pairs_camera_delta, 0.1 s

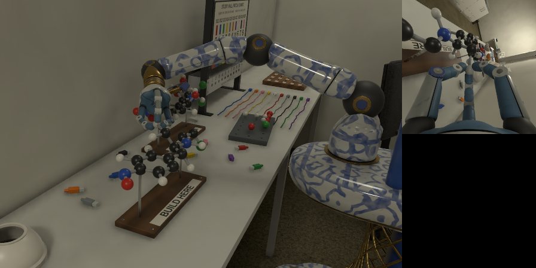R -114 -27 1024, 12 64 -76, -75 -44 -49, 12, tips 0 -14 146, 13 7 146, -12 7 146. Base. Camera 1306, 7 -93 -36

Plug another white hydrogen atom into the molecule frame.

position x=+1 y=+1 z=-1 rotation rx=-0.6 ry=+0.3 rz=-0.3 grip=-12 thumb thumb_x=+0 thumb_y=+12 thumb_z=-6 index index_x=-15 index_y=-8 index_z=-9 middle middle_x=+17 middle_y=-9 middle_z=-10 | base forward=+0 left=+0 turn_left=+0.0
